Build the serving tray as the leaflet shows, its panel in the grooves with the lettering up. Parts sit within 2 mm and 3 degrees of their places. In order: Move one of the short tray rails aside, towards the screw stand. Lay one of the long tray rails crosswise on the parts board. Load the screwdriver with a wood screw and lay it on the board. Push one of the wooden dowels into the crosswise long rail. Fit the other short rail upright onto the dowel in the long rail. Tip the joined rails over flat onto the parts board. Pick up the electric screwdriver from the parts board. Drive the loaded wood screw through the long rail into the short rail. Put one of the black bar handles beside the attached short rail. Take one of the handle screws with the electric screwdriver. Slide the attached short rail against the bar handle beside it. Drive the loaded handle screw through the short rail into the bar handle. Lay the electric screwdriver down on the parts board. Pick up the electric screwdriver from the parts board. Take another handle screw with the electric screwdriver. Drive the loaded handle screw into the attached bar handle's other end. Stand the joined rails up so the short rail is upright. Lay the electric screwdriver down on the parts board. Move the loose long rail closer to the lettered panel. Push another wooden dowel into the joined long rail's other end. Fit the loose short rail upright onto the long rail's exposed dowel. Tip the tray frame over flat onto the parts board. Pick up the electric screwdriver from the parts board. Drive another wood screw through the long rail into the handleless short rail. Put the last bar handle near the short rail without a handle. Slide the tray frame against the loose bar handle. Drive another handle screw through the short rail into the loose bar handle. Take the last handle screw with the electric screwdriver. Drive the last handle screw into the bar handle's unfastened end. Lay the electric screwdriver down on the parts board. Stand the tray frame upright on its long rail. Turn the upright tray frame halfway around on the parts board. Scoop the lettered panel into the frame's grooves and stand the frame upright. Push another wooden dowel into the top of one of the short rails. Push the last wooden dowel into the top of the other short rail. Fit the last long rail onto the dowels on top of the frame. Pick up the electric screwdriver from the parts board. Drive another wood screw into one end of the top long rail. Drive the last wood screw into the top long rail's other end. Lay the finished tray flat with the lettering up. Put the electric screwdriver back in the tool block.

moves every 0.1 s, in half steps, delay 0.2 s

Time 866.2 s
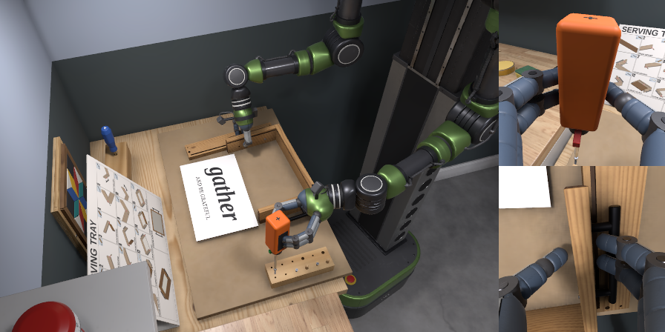C550 R484757500497600509466491594024t500479645i512521647m488520647e563687531 L508707377423510436437506577035t500528645i512475645m488475645e633686446

Rt500505500i500495500m500495500
Rt500505500i500495500m500495500
Rt500499500i500495500m500495500
Rt500508497i500495498m500494498
Rt500522488i500484492m500483492
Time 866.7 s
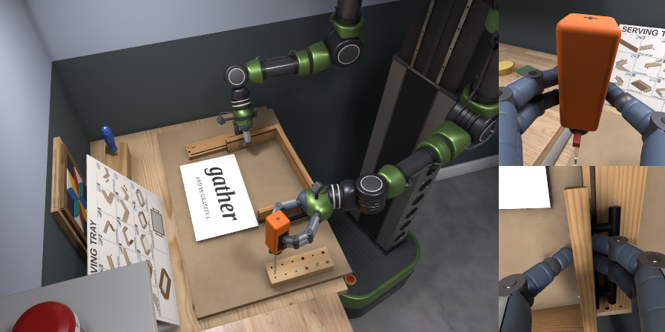C550 R484757500497600509466491594013t500484646i512515647m488515647e563687531 L508707377423510436437506577035t500528645i512475645m488475645e633686446

Rt500534479i500474486m500474486
Rt500536476i500472485m500472484
Rt500535477m500472484
Rt500534478i500472485
hold
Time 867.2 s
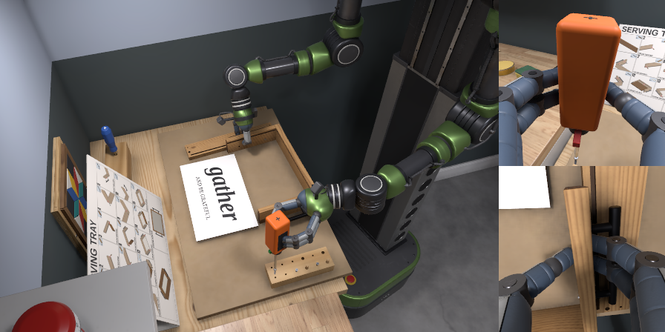C550 R484757500497600509466491594009t500487644i512513646m488513646e563688531 L508707377423510436437506577035t500528645i512475645m488475645e633686446

hold
hold
hold
R503494501
hold
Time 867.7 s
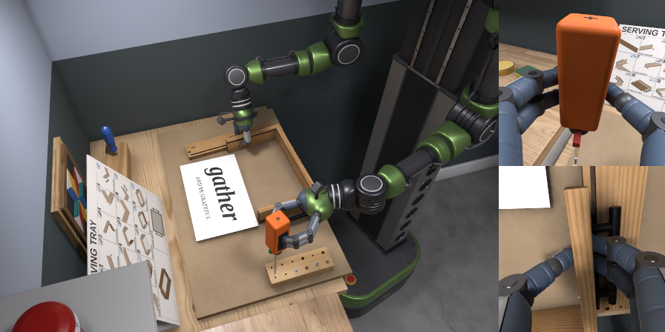C550 R484757500497600509466491594009t500487644i512513646m488513646e563688531 L508707377423510436437506577035t500528645i512475645m488475645e633686446

hold
hold
hold
R512496504500504500500
R522496507500506500500
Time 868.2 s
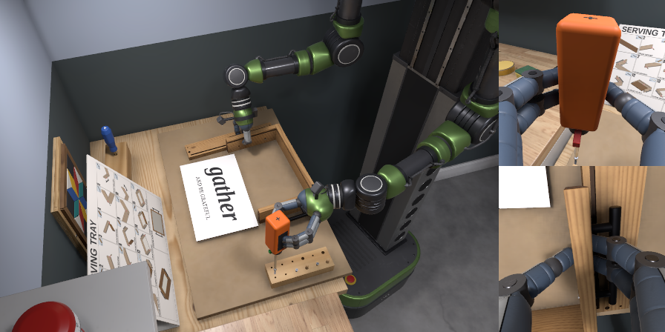C550 R484757500497600509466491594009t500487644i512513646m488513646e564687531 L508707377423510436437506577035t500528645i512475645m488475645e633686446

R531498510500510500500
R533498509498510501500
R525498506
hold
hold
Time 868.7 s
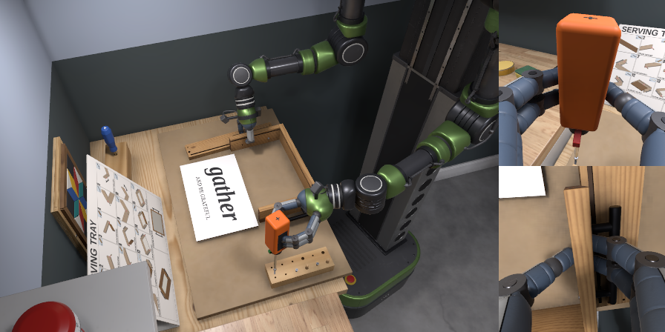C550 R488757501497600509471491595009t500487644i512513646m488513646e569687532 L508707377423510436437506577035t500528645i512475645m488475645e633686446

hold
hold
hold
R503500501
R503502501
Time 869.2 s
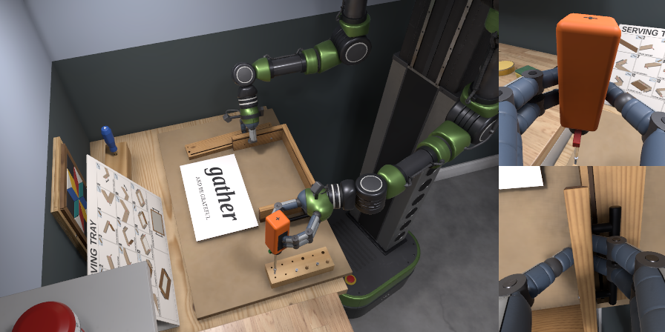C550 R489757501497600508472491595009t500487644i512513646m488513646e569687532 L508707377423510436437506577035t500528645i512475645m488475645e633686446

R503506501
R503508501
R503510501
Rt500533480m500471484
R503508501
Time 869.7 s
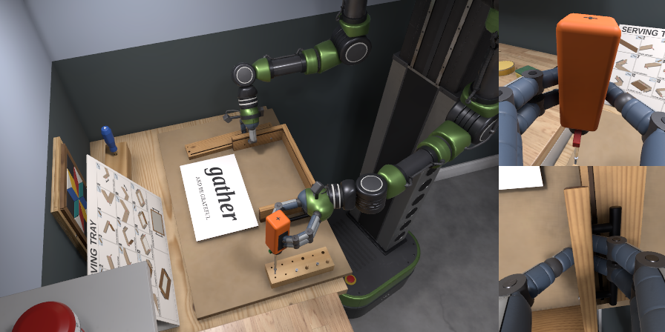C550 R489758501497600508472491595009t500487644i512513646m488513646e569687532 L508707377423510436437506577035t500528645i512475645m488475645e633686446

R503506501
hold
hold
hold
hold
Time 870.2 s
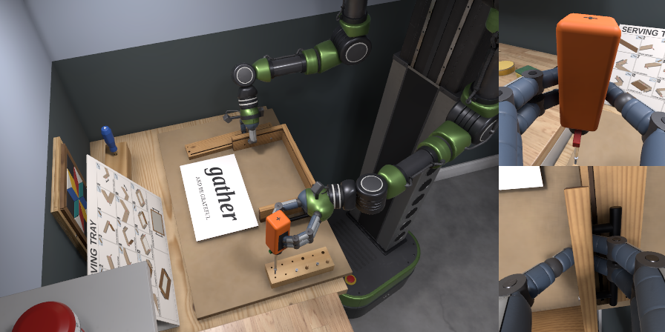C550 R489758501497600508472491595009t500487644i512513646m488513646e569687532 L508707377423510436437506577035t500528645i512475645m488475645e633686446

hold
hold
hold
hold
hold
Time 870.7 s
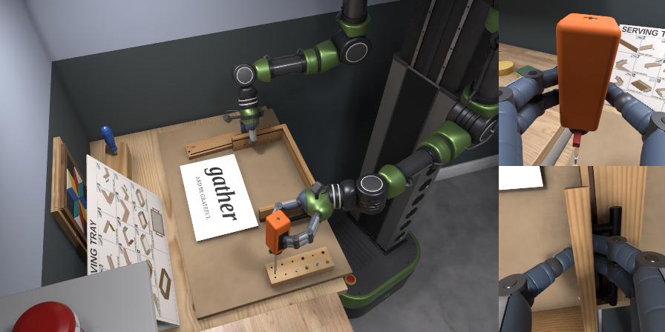C550 R489758501497600508472491595009t500487644i512513646m488513646e569687532 L508707377423510436437506577035t500528645i512475645m488475645e633686446

L500500506492504503500
L500502511485508505500
L499506515477516508500
Rt500532480i500471484 L499508520470520511500
L499508522464524513500
